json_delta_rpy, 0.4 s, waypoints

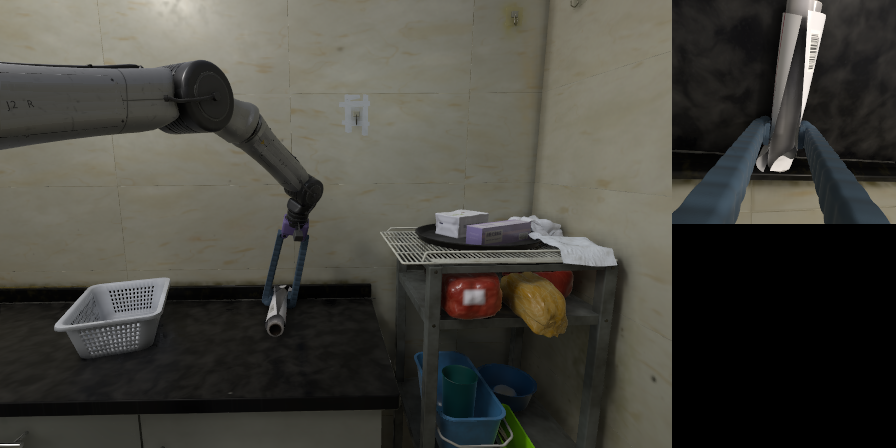R 483 -924 37, 39 -5 -92, 61 76 22, 48. Camera -461 -223 489, 69 -71 -17, -72 -69 -1

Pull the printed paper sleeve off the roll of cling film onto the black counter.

{"arm": {"position": {"x": 13.6, "y": -11.4, "z": 1.0}, "rotation": {"roll": -0.4, "pitch": -0.4, "yaw": -0.1}, "grip": 0.23}}
